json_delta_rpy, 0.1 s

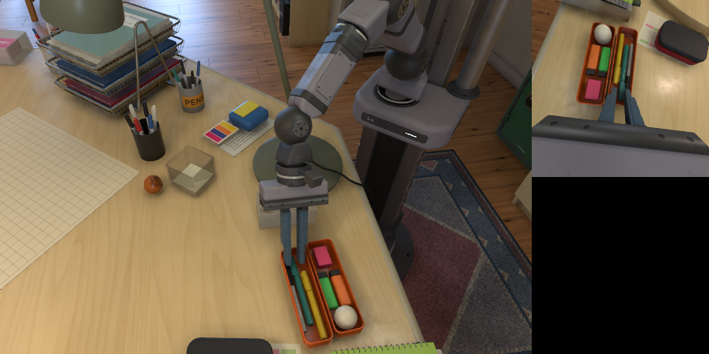R 639 24 29, 40 31 -87, 73 -68 9, 17. Camera 1025 222 732, -56 -39 -73, -57 82 0

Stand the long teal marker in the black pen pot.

{"arm": {"position": {"x": 0.1, "y": 0.0, "z": -1.5}}}
